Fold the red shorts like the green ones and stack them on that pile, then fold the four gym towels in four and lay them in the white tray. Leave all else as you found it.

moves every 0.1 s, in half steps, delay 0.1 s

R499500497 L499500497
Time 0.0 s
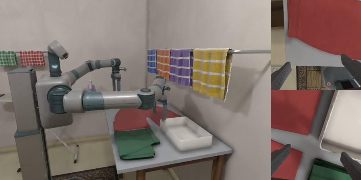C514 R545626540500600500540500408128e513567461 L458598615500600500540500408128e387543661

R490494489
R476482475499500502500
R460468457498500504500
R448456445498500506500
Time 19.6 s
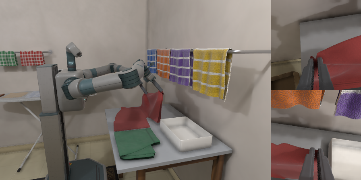C514 R552581564564575517525500403008e492541470 L529612654555582513524499403010e437554710

B467500501
B454500501
B446499501
B446499501
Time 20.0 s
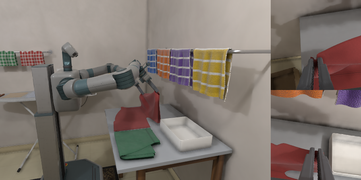C514 R544582562564575517525500403008e481541467 L521612653555583513524499403010e424553708

B453500501
B465500501
B481500501
hold
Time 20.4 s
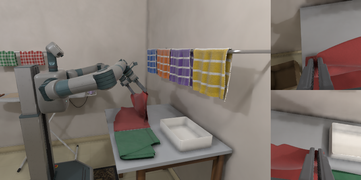C514 R519580556565574517525500403008e461541462 L496611647556582514525499403010e405554702

hold
hold
hold
hold
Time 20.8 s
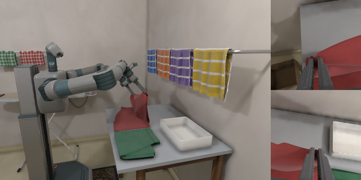C514 R520582557564575517525500403008e461541462 L497613647555583513525499403010e403554702

hold
hold
hold
hold
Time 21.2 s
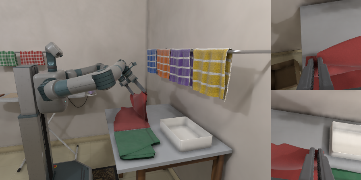C514 R519581557564574517525500403008e460541462 L495611647555582514525499403010e403554702

hold
hold
hold
hold
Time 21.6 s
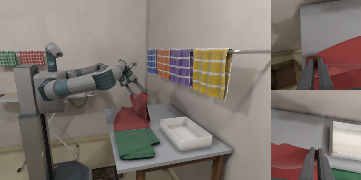C514 R519581557564575517525500403008e460541462 L496612647555582514525499403010e403554702

hold
hold
hold
hold
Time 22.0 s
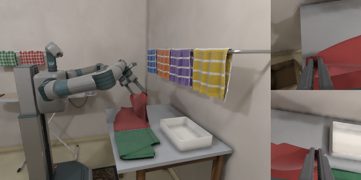C514 R519581557564575517525500403008e460541462 L496612647555582514525499403010e403554702

hold
hold
hold
hold
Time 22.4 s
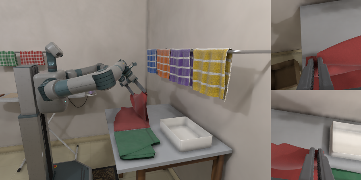C514 R519581557564575517525500403008e460541462 L496612647555582514525499403010e403554702

hold
hold
hold
hold
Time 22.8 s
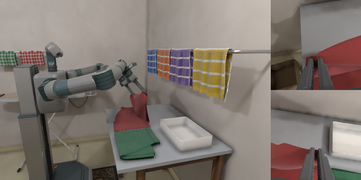C514 R519581557564575517525500403008e460541462 L496612647555582514525499403010e403554702

hold
hold
hold
R498502499
L498502499
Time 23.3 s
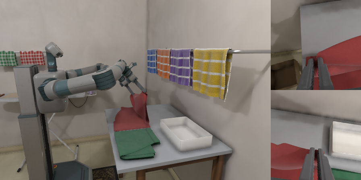C514 R519581557564575517525500403008e460541462 L496612647555582514525499403010e403554702

Re503496503 Le503496497
Re503492503 Le503492499
Re504488502 Le503488499
Re504486502 Le504486500
Re504484502 Le504484500
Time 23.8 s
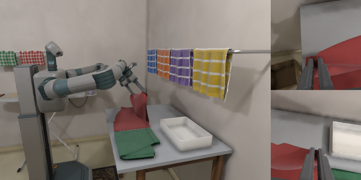C514 R519581557564575517525500403008e460540462 L496612647555582514525499403010e403553702

R498502499e506482502 Le504482500
Re506480501 Le505482498
Re506478501 Le505480498
Re506476501 L497504501e505478498
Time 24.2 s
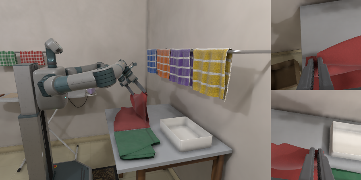C514 R519581557564575517525500403008e461537461 L496612647555582514525499403010e404550702

Re506474501 Le505476498
Re506472502 L498502499e505474498
Re506474502 Le506474496
Re506476502 Le506476496
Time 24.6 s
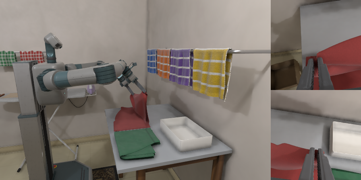C514 R519581557564575517525500403008e462533461 L496612647555582514525499403010e404546702

Re506474502 Le506474496
Re506474502 Le506474496
Re506472502 Le504472495
Re505472504 Le504472495
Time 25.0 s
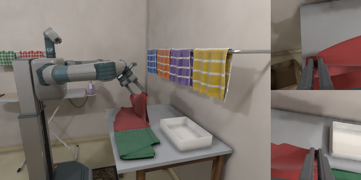C514 R519581557564575517525500403008e463529461 L496612647555582514525499403010e405542702

Re505472504 Le504474495
Re503476503 Le505476493
Re503478503 L497500501e504478495
Re503480503 Le504480495
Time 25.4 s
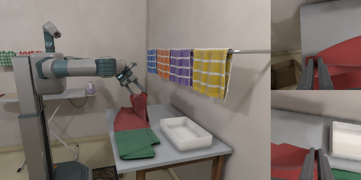C514 R519581557564575517525500403008e463525461 L496612647555582513525499403010e405538701

R498498499e503480503 Le504482495
Re503482503 Le504482495
Re503486503 Le504486495
Re503488503 L498498499e504488495
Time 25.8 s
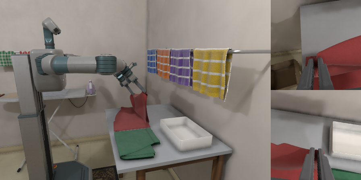C514 R519581557564575517525500403008e464522461 L496612647555582514525499403010e406535701

hold
Re501492503 L498498499e501494498
hold
hold
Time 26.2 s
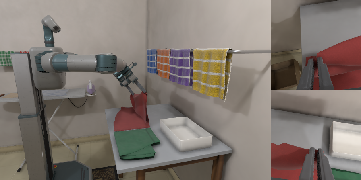C514 R519581557564575517525500403008e464521462 L496612647555582514525499403010e406534700

hold
hold
hold
R486502496502500494500 L496500500502500496500
R475508493503500488500 L494498499503500493500
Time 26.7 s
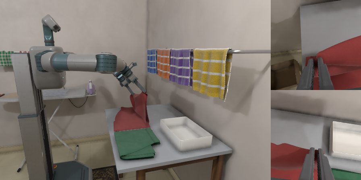C514 R519581557564575517525500403008e464520462 L496612647555582513525499403010e406534700

R464516489503500482500 L490500498503500488500
R458520486505502478500 L488500497504500486500
R454524485506502476500 L488504497504500485500
R450526485507500475500 L487506499504500485500
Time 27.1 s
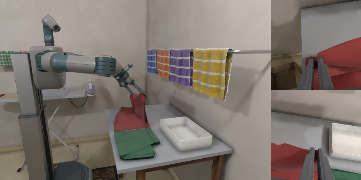C514 R515583556569570518526500403008e462525459 L495612647559580514525499403010e404536701

R447530486507500473500 L485510496505500483500
R444534484507500473500e489560491 L482510497506500481500
R442538484508502471500e490564493 L480512496506500481500
R440542483509502469500e487570499 L478514495507500479500e490528502
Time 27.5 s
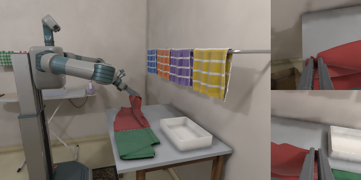C514 R506588553580556521525500403008e460534456 L493613646567573517524500403010e402541702

R437546484509502469500 L476516494507500479500
R435552483508500471500 L475518493507500479500
R435556483507500473500 L473520493505498478500
R435560483507500473500e473586506 L473522493506498476500
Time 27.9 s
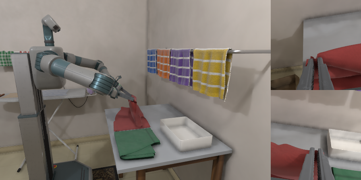C514 R496596550589540522524500403008e458548456 L489616645575563519524500403010e399546703

R435564483507500473500e471586512 L469526491506500476500
R435566483508500471500e461596505 L467532490508500477500
R437568484507500473500e442606493 L463536491507500479500
R440568483506500476500e428608484 L461540490505500478500
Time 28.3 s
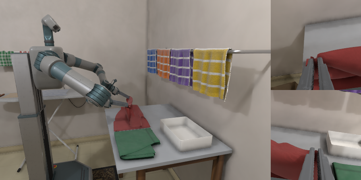C514 R487605548593527524525500403008e452564457 L485619644582554521525500403010e396555702

R444568484503500482500e434590487 L461542490505500478500
R445570485503500488500e438576487 L463546491504500480500
R451570488501500492500e442564488 L465544489504500485500
R454570487 L469544491
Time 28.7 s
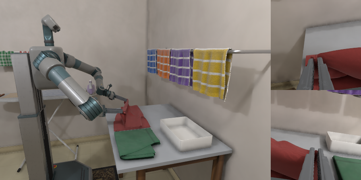C514 R476618545596513524525500403008e441581455 L478627643588541522525500403010e392566700

R455568487502500496500 L473542493
R459566489 L473542493
R464562489502500496500 L475540493
R467558490 L478538495e495518491
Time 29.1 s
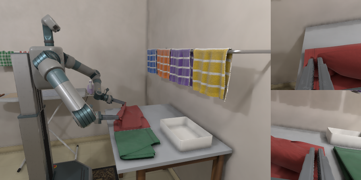C514 R469628544596511525525500403009e432590455 L474633641590537523525500403010e389572698

R472552490e463532495 L480534496e499514493
R477546492e465528496 L485528496
R485530496 L490520498
R490514498501500498500 L494510499
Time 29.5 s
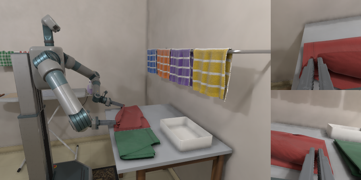C514 R464638542596509525525500403009e426596455 L470639641590537523525500403010e389576697

hold
hold
hold
hold
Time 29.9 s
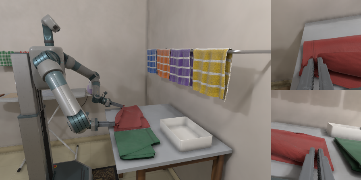C514 R462640542597509525525500403009e425597455 L469641640590538523525500403010e388576696

hold
R501502498
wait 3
R510486502499500497500 L504492502501500498500
R522470505501500494500 L510482502502500494500
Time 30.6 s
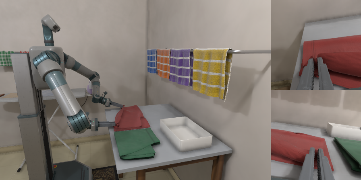C514 R463640542597509525525500403009e425597455 L469641640590538523525500403010e388576696

R534454508502500490500 L517472505501500492500
R541446511503500488500e528478501 L521468507502500490500
R547438512504500486500e532474503 L523464508502500490500
R553432514504500485500e535470504 L527462507502500490500
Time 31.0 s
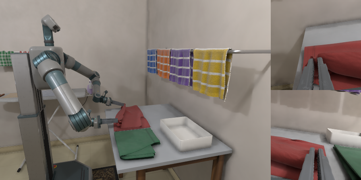C514 R467634543597504525525500403008e427595455 L472637641591534523524500403010e388575697

R557430514505500483500e533470503 L531458509503500488500
R561428515503500482500e534468506 L534458508503500488500
R567426516504500480500e536468507 L535458509504500486500
R571426517504500480500e537466509 L537458509504500486500
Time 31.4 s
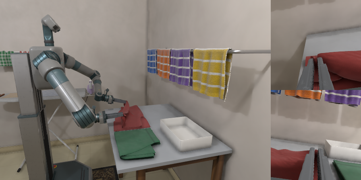C514 R479621546597493525525500403008e433590455 L478629643593527523524500403010e390573698

R575428519506500481500e536466511 L539460510504500486500
R576430520505500483500e538466514 L541462511504500486500
R578432521505500483500e538466514 L543464512504500486500
R580434521504500485500e537466516 L545466513504500486500
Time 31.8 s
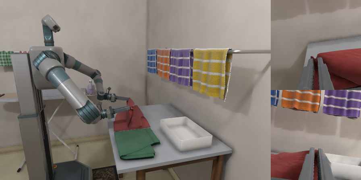C514 R492608549595482524525500403008e439585457 L485623644595519524524500403010e392571697

R581434519504500485500e536466518 L546466513504500486500
R582438522504500485500e534466521 L546468513503500488500
R580442521504500485500e534468523 L545470513503498488500
R580444521504500485500e532470527 L545472511503500488500
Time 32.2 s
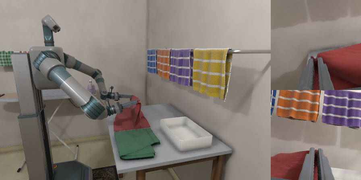C514 R506597552593472524525500403008e445579460 L493617647596512524524500403010e395569697

R576450520504500486500e530474526 L544476510503500488500
R575454519503500488500e528476527 L543478512503500488500
R569458517503500488500e527478529 L538480512502500490500
R565464517503500488500 L536482511504500491500
